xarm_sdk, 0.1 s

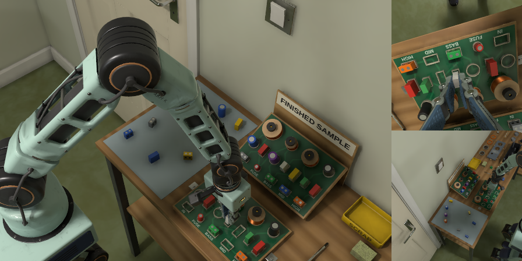R 401 -220 61, 11 0 -99, 1 100 0, 11. Base. Camera -57 -614 1131, 42 48 -77, 74 -67 -1
arm.set_servo_cartesian([400.8, -220.1, 61.4, 179.9, 6.3, 179.4])
arm.set_gripper_position(66)
base.move(0.0, 0.0, 0.0)

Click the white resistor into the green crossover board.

arm.set_servo_cartesian([400.8, -220.1, 58.4, 179.9, 6.2, 179.3])
arm.set_gripper_position(0)
base.move(0.1, 0.0, 0.0)
